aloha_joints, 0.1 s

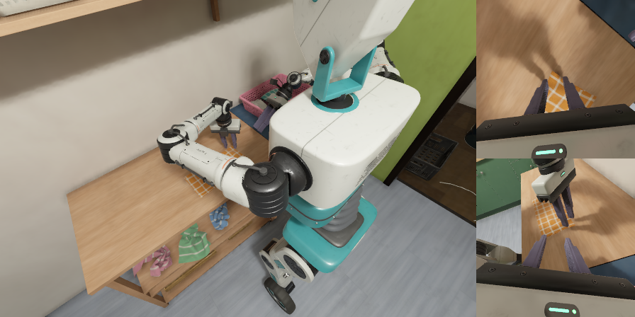R joints 86 63 -108 109 -48 35 -44, 437 -113 112, 10 78 -62, 87 -37 -33, 45. L joints 83 15 -99 80 83 -70 17, 508 10 33, 8 -12 -99, -76 -64 2, 36. Torso joints 370. Base. Camera -118 419 773, 54 -38 -75, -66 -75 -9
[1.443, 0.257, -1.728, 1.394, 1.456, -1.225, 0.293, 0.28, 1.498, 1.100, -1.887, 1.897, -0.829, 0.616, -0.772, 0.35, 0.370, 0.000, 0.000, 0.000]

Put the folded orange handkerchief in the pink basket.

[1.430, 0.231, -1.740, 1.359, 1.438, -1.224, 0.308, 0.28, 1.498, 1.100, -1.887, 1.897, -0.829, 0.616, -0.773, 0.35, 0.370, 0.000, 0.000, 0.000]
